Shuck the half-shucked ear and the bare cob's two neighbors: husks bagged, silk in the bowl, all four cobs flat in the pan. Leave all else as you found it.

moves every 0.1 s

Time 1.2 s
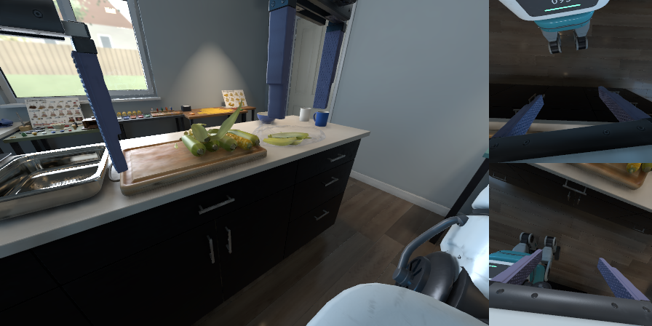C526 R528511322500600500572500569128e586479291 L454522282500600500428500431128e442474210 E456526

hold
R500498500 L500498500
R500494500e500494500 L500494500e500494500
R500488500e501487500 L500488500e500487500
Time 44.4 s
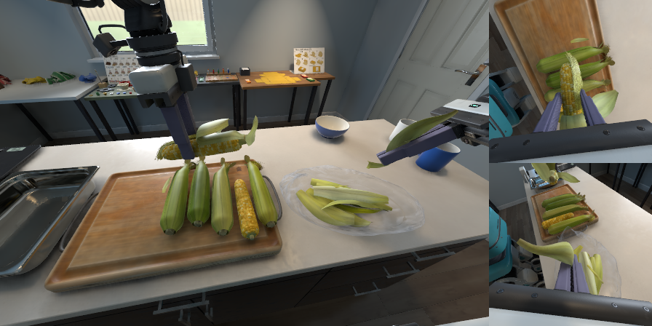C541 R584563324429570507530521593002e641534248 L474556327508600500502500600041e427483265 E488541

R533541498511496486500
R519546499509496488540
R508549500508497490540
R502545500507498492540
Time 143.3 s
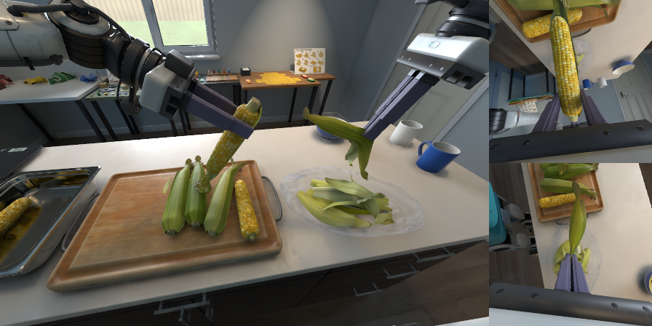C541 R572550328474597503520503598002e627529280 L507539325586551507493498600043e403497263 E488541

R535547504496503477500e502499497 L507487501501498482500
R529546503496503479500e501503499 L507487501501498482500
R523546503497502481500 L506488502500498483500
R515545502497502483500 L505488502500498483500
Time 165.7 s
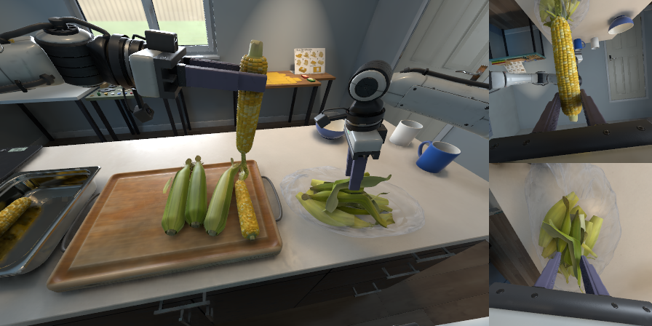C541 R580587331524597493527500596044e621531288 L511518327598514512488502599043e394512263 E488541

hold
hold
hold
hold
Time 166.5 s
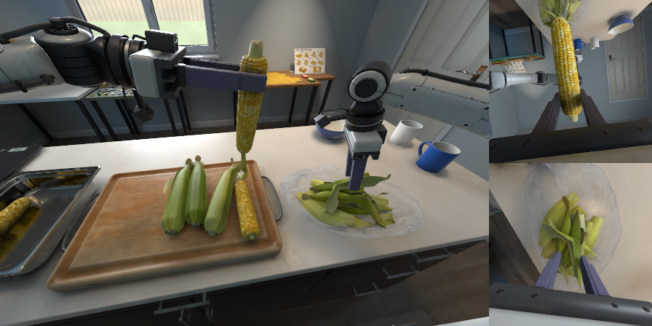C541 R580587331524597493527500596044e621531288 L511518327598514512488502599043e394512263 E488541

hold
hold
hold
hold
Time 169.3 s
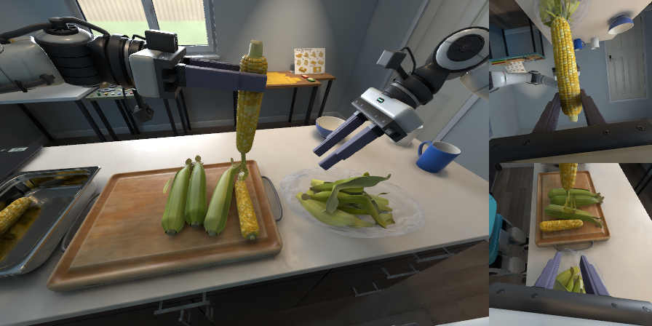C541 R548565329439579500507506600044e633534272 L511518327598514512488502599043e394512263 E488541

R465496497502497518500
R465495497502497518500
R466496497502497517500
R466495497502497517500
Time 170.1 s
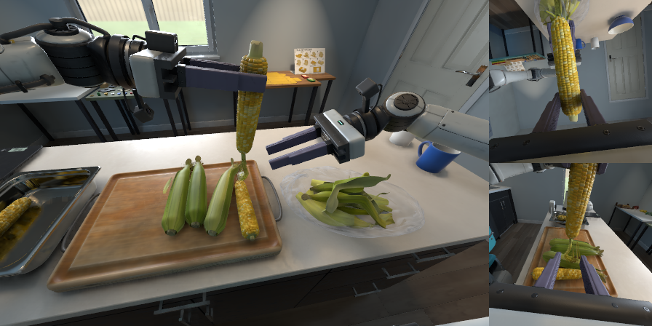C541 R516561326407537496496501600044e631540275 L511518327598514512488502599043e394512263 E488541

R463505497501499507500e488507518
R464508497501500504500e486506519
R468509497e486505518
R481507498
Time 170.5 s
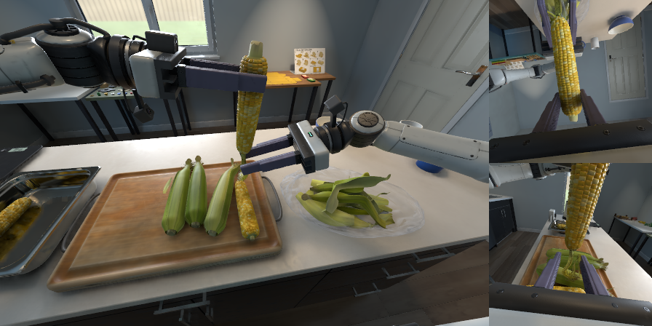C541 R500564325405530495495500600044e625543283 L511518327598514512488502599043e394512263 E488541

hold
hold
R501500501500500500460
R500500501500500500460
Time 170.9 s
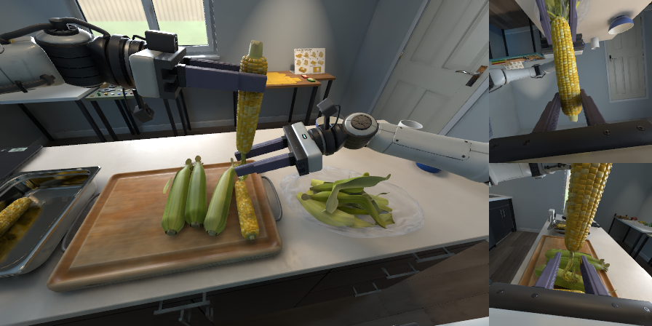C541 R499565325405530495495500600044e624544284 L511518327598514512488502599043e394512263 E488541

R500500500500500500460
hold
R500500500500500500475
R500500500
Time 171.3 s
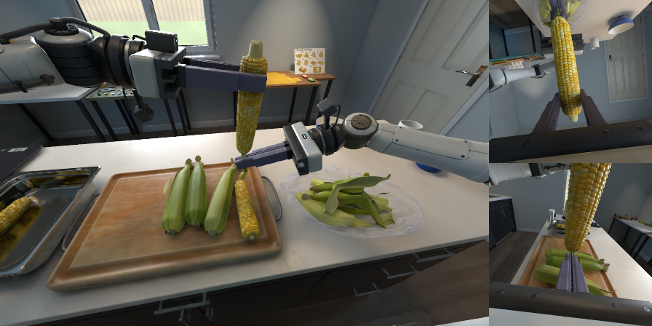C541 R499565325405530495495500600000e624544284 L511518327598514512488502599043e394512263 E488541

hold
hold
hold
hold
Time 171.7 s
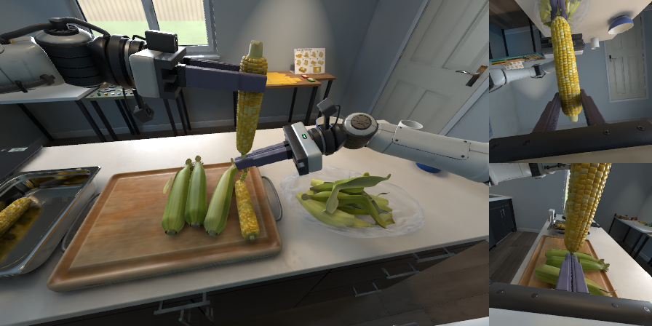C541 R499565325405530495495500600000e624544284 L511518327598514512488502599043e394512263 E488541

hold
hold
hold
hold
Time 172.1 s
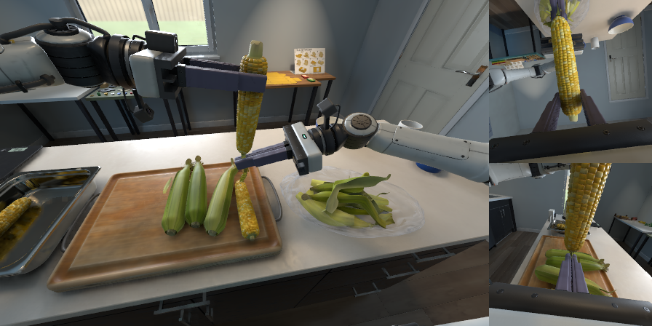C541 R499565325405530495495500600000e624544284 L511518327598514512488502599043e394512263 E488541

hold
hold
hold
hold
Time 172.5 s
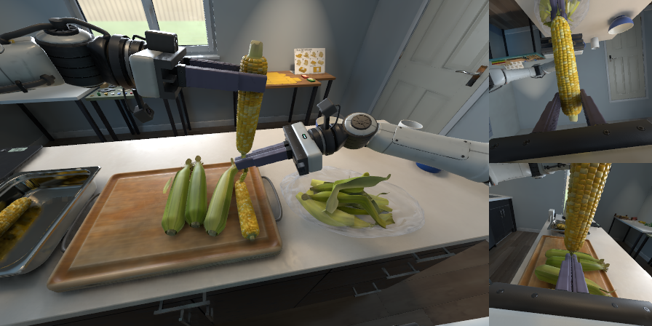C541 R499565325405530495495500600000e624544284 L511518327598514512488502599043e394512263 E488541

hold
R500502500 L500495500
R500504500 L501490500
R499506500 L502487499
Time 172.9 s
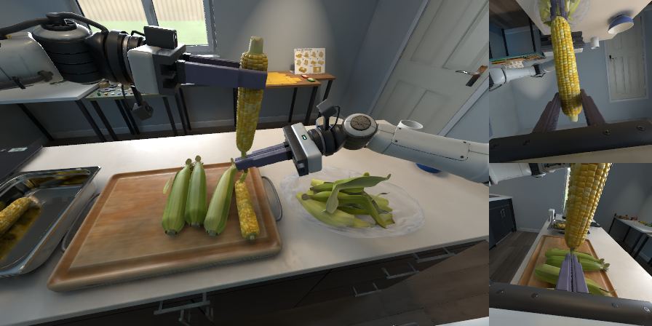C541 R499566325405530495495500600000e624544284 L512517327598514512488502599043e395511263 E488541

R499506499 L501488500
R500506499 L501488501
R500506500 L501488500
R500506500 L501488500
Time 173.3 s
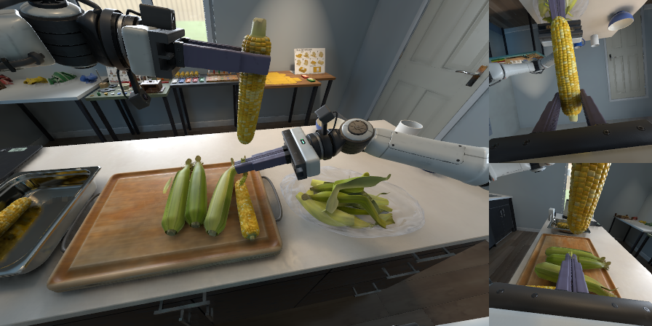C541 R499568325405530495495500600000e624545284 L512511327598514512488502599043e396508263 E488541

R499505500 L501489500
R499503500
hold
hold
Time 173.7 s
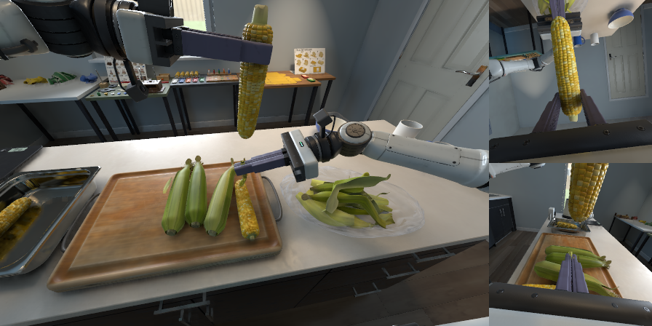C541 R498570325405530495495500600000e624546284 L512509327598514512488502599043e397506263 E488541

L500499500
hold
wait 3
R519492521499511499500 L480510494504505505500
R539484541498522498500 L461521489508510510500
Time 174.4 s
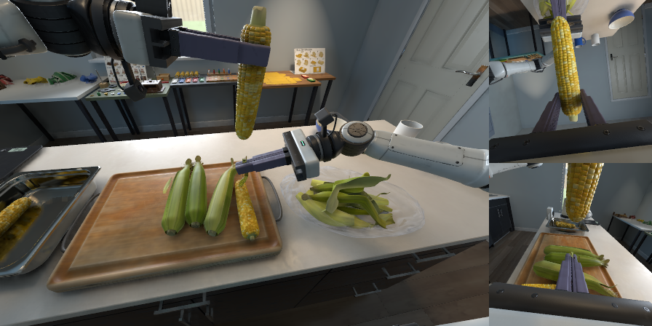C541 R501569329405531501501500600000e625545282 L509510326598516509491499600043e395506261 E488541

R547480548498525498500 L452524488509512511500
R547481548498525499500 L452525488509512511500
R548482549498526499500 L452526489509512512500
R548483548498526498500 L452525488509512512500
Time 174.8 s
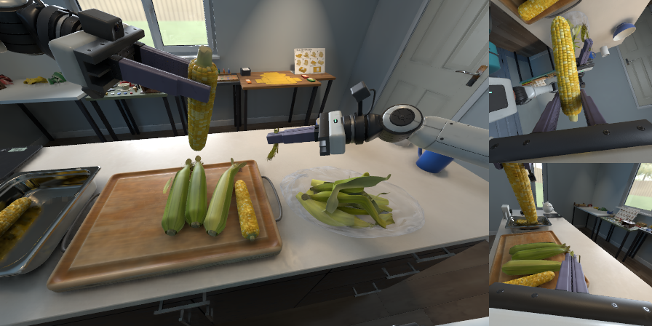C541 R522560350413534536539503592000e633539271 L489521321594533495510485598043e390509257 E488541

R549484548498526498500e506488488 L452525488509512512500e495502496
R550488548498526499500 L452526488509513512500e496500494
R551492549498526499500 L451525489510513512500e496500495
R552497548498526498500 L451525489510512512500e495501494
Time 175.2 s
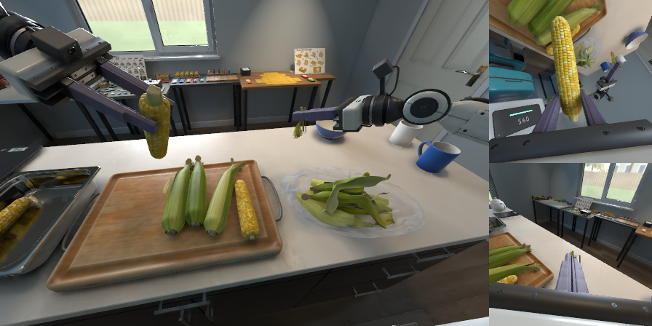C541 R544555371434537565571504570000e635535268 L468532315585550485531475592043e388510255 E488541

R552501548498525498500 L451525489509512512500e496501495
R552506548498525498500 L451525489509512512500e496500495
R552510547499525498500 L450525490509512512500
R551514546499524499500 L450525490509513512500
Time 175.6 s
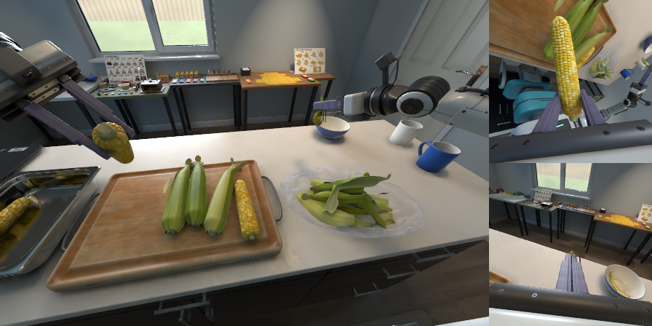C541 R567557392463540584592503539000e632534272 L446543311572566479551470581043e386510252 E488541

R550519545498523499500 L450525490509513512500
R550523544498523498500 L450524490509512512500
R549524543498523498500 L450524490509512512500
R548525542498523498500e476504531 L450524491509512512500
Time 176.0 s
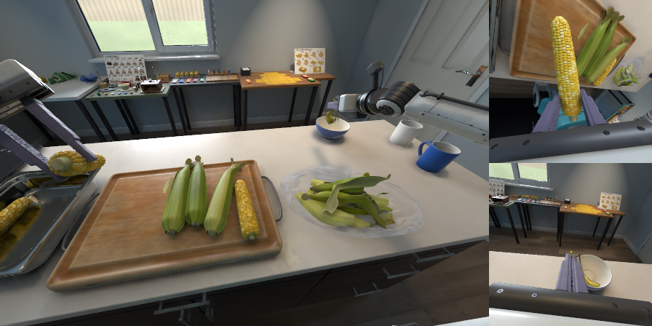C541 R589565412494543590600502506000e625536283 L424554306555581477570471565043e382512248 E488541

R548525541498522498500e469506533 L450524492509512512500
R545522538499520499500e467506533 L451523492509512512500
R527517522499513499500e476505522 L451522492509512512500
R509507507 L451522492510512512500
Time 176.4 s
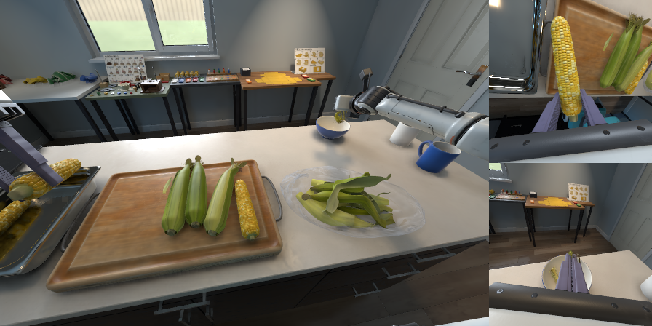C541 R607573427519545588598500479000e614538295 L402564303535592481585477547043e378514241 E488541

L451521491510512511500e489505478
R499501499500501500500 L451521492509512512500e490506478
L451522493509512512500e490509477
L451522493509512512500e491509475
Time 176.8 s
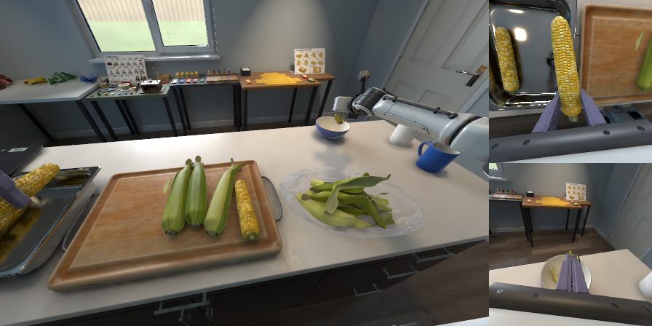C541 R607574427520545587597500478000e613538296 L380575299516598489595488528042e374518232 E488541

R500500500 L451521493509512511500
L455519494509511511500
L472512496506506507500
hold
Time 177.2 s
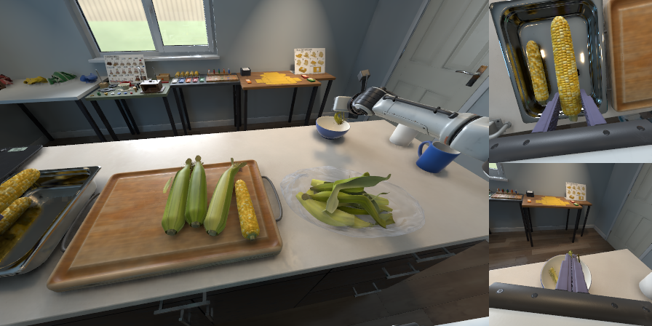C541 R607574427520545587597500478000e613538296 L362583297501600500599499513042e371522222 E488541

hold
hold
hold
L500499500
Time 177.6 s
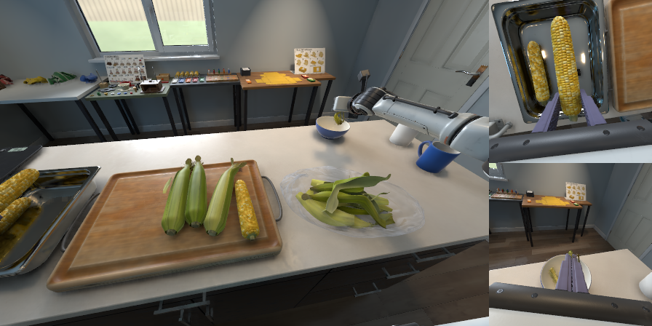C541 R607574427520545587597500478000e613538296 L362583297500600500599500513042e371522222 E488541

hold
hold
hold
hold
